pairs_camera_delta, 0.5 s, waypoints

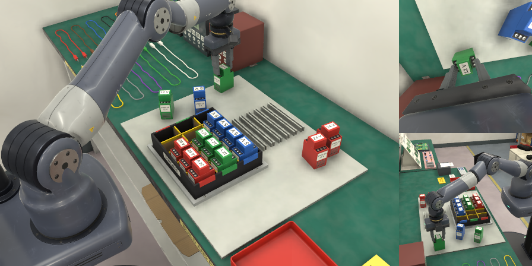R 76 -210 1260, 7 76 65, -79 44 -43, 43. Base. Camera 756, -7 -76 -65

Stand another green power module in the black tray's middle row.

position x=+1 y=+0 z=+1 rotation rx=+0.0 ry=+0.3 rz=-0.3 grip=-43 | base forward=+0 left=+0 turn_left=+0.0
